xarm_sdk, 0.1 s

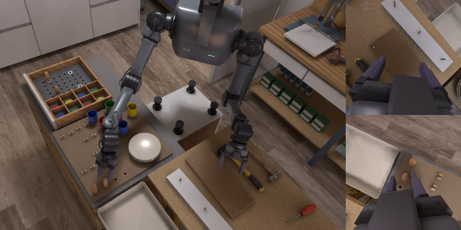R 717 -302 122, 41 -3 -91, -8 -100 0, 43. L 559 280 215, 50 0 -87, 0 -100 1, 94. Camera 1307 22 1443, -63 -5 -78, -22 97 11
right.set_servo_cartesian([716.9, -302.0, 122.4, -179.9, -24.6, -4.6])
right.set_gripper_position(388)
left.set_servo_cartesian([558.5, 280.2, 215.1, 179.7, -30.0, 0.1])
left.set_gripper_position(850)

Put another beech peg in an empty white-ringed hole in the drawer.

right.set_servo_cartesian([716.9, -302.0, 119.4, -179.9, -24.6, -4.6])
